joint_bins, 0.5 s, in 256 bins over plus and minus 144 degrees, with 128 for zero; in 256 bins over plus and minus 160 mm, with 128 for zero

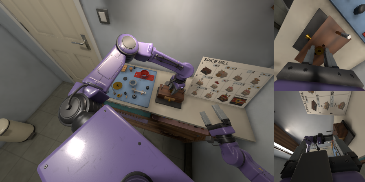R joints 102 72 39 124 96 -41 -93, 490 -147 179, 67 74 0, 0 0 -100, 94. L joints 103 18 58 80 -48 -79 40, 548 75 89, -1 0 -100, 60 80 -1, 33. Torso joints 809. Base. Head 40 58. Camera 103 44 661, 41 34 -85, 64 -77 0

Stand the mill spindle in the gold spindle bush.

128 128 128 128 128 128 128 255 132 129 130 130 132 123 130 90 129 128 128 128 128 128
